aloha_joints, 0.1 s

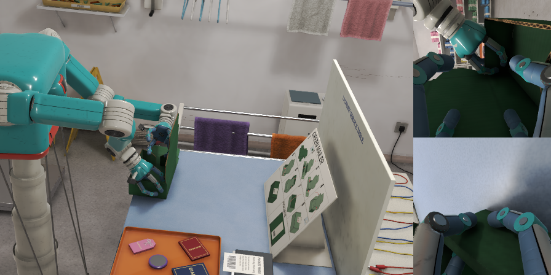R joints 89 23 -119 103 36 -73 3, 481 -120 37, 68 -16 -72, -34 80 -50, 20, tips 0 -16 123, 17 0 123, 0 17 123, -16 0 123. L joints 34 14 -14 62 102 -86 -44, 469 57 104, -18 -97 -17, -67 24 -70, 77, tips 0 45 123, 46 0 123, 0 -45 123, -45 0 123. Torso joints 560. Base. Camera 481 -1591 1087, 9 87 -49, 99 -5 9
[0.589, 0.239, -0.241, 1.083, 1.774, -1.495, -0.760, 0.61, 0.000, 0.045, 0.123, 0.046, 0.000, 0.123, 0.000, -0.045, 0.123, -0.045, 0.000, 0.123, 1.552, 0.395, -2.077, 1.798, 0.634, -1.274, 0.045, 0.16, 0.000, -0.016, 0.123, 0.017, 0.000, 0.123, 0.000, 0.017, 0.123, -0.016, 0.000, 0.123, 0.560, 0.000, 0.000, 0.000]

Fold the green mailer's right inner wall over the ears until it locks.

[0.594, 0.230, -0.240, 1.027, 1.780, -1.508, -0.774, 0.64, 0.000, 0.048, 0.123, 0.046, 0.000, 0.124, 0.000, -0.046, 0.124, -0.059, 0.000, 0.121, 1.525, 0.374, -2.091, 1.761, 0.610, -1.274, 0.054, 0.10, 0.000, -0.012, 0.123, 0.016, 0.000, 0.123, 0.000, 0.013, 0.123, -0.013, 0.000, 0.123, 0.559, 0.000, 0.000, 0.000]
